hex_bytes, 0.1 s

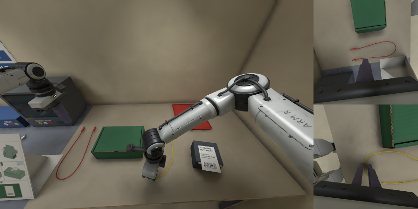R -11 550 183, 0 100 0, 28 0 96, 18. L -456 399 368, 0 100 0, 4 0 -100, 0. Base. Camera 573, 0 62 78, 100 0 0

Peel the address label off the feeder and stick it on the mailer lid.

7D08347397FC8027CED10800800800800800800FFF800800800
